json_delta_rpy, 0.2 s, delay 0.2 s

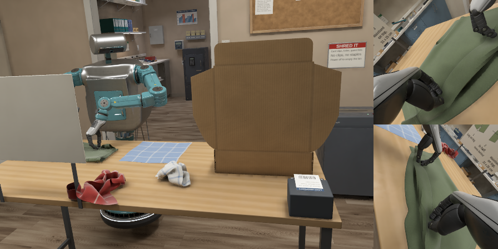R 462 -113 22, -12 -6 -99, 87 47 -13, 5, tips 15 37 124, 21 57 126, 4 57 125. L 521 106 22, -13 4 -99, -92 36 14, 5, tips 15 -37 124, 22 -57 126, 4 -56 125. Base. Camera 1890 983 536, -93 -26 -27, -25 97 -7

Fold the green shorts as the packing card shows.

{"right": {"position": {"x": -10.2, "y": 1.9, "z": -0.1}, "grip": 0.04, "middle": {"middle_x": -1.3, "middle_y": 0.3, "middle_z": 0.3}}, "left": {"position": {"x": -9.7, "y": 1.8, "z": -0.7}}}
